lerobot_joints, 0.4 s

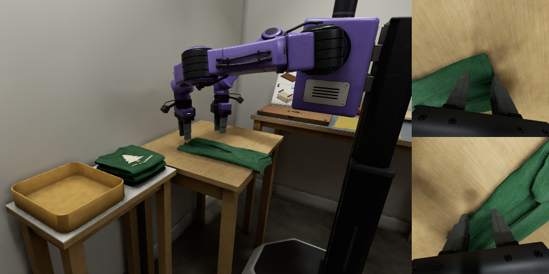R joints 101 21 54 98 -62 -64 32, 460 -56 797, -3 5 -100, -82 56 5, 38. L joints 80 22 79 73 -66 -84 -46, 559 77 788, -2 -7 -100, 86 -52 2, 38. Torso joints 732. Base. Camera -11 920 1149, 46 -82 -34, -87 -50 4
{"right_j1.pos": 100.7, "right_j2.pos": 20.8, "right_j3.pos": 54.2, "right_j4.pos": 97.5, "right_j5.pos": -62.4, "right_j6.pos": -64.4, "right_j7.pos": 31.6, "right_grip.pos": 40, "left_j1.pos": 80.5, "left_j2.pos": 21.8, "left_j3.pos": 78.6, "left_j4.pos": 72.6, "left_j5.pos": -66.2, "left_j6.pos": -83.9, "left_j7.pos": -45.9, "left_grip.pos": 40, "t1.pos": 732.0, "forward.pos": 0.0, "left.pos": 0.0, "turn_left.pos": 0.0}

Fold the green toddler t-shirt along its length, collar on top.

{"right_j1.pos": 92.7, "right_j2.pos": 19.1, "right_j3.pos": 60.7, "right_j4.pos": 80.7, "right_j5.pos": -56.7, "right_j6.pos": -70.6, "right_j7.pos": 3.2, "right_grip.pos": 40, "left_j1.pos": 80.4, "left_j2.pos": 20.7, "left_j3.pos": 77.9, "left_j4.pos": 67.8, "left_j5.pos": -62.5, "left_j6.pos": -83.6, "left_j7.pos": -34.8, "left_grip.pos": 40, "t1.pos": 732.5, "forward.pos": 0.0, "left.pos": 0.0, "turn_left.pos": 0.0}
